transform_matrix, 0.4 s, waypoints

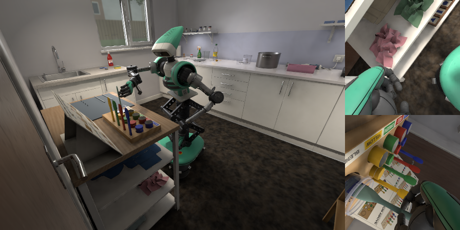R 577 206 1004, 97 11 -24, -11 99 -1, 2, tips 18 34 107, 19 56 108, 7 44 64, -10 43 56, -22 42 51. L 172 334 515, -43 0 -90, -90 0 43, 12, tips 17 -28 107, 18 -67 108, 6 -43 74, -10 -40 66, -22 -39 59. Base. Camera 669 1226 1347, -38 -80 -46, -90 44 -3
right matrix: -0.234 -0.111 0.966 0.577 -0.034 0.994 0.106 0.206 -0.972 -0.008 -0.237 1.004; gripper: 0.002; thumb: 0.018 0.034 0.107; index: 0.019 0.056 0.108; middle: 0.007 0.044 0.064; ring: -0.010 0.043 0.056; little: -0.022 0.042 0.051
left matrix: 0.001 -0.902 -0.432 0.172 -1.000 -0.002 0.001 0.334 -0.001 0.432 -0.902 0.515; gripper: 0.012; thumb: 0.017 -0.028 0.107; index: 0.018 -0.067 0.108; middle: 0.006 -0.043 0.074; ring: -0.010 -0.040 0.066; little: -0.022 -0.039 0.059
base: 0.000 0.000 0.000

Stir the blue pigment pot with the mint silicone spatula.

right matrix: -0.234 -0.112 0.966 0.577 -0.034 0.994 0.107 0.206 -0.972 -0.008 -0.237 1.004; gripper: 0.000; thumb: 0.018 0.038 0.105; index: 0.020 0.050 0.105; ring: -0.010 0.043 0.057; little: -0.021 0.042 0.051
left matrix: 0.001 -0.902 -0.432 0.172 -1.000 -0.002 0.001 0.334 -0.002 0.432 -0.902 0.515; index: 0.017 -0.067 0.108; little: -0.021 -0.039 0.059
